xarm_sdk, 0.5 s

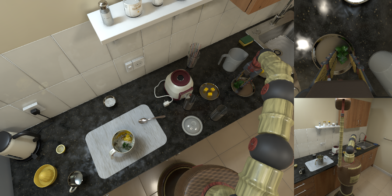R 661 -514 32, 0 1 -100, 97 24 0, 47. Base. Camera 226 237 1062, 42 -5 -90, -23 -97 -5
arm.set_servo_cartesian([660.6, -513.6, 32.3, -179.9, -0.5, 104.1])
arm.set_gripper_position(301)
base.move(0.0, 0.0, 0.0)

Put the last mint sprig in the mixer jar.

arm.set_servo_cartesian([660.9, -513.7, 31.8, -179.9, -0.5, 104.1])
arm.set_gripper_position(217)
base.move(0.1, 0.1, 0.0)
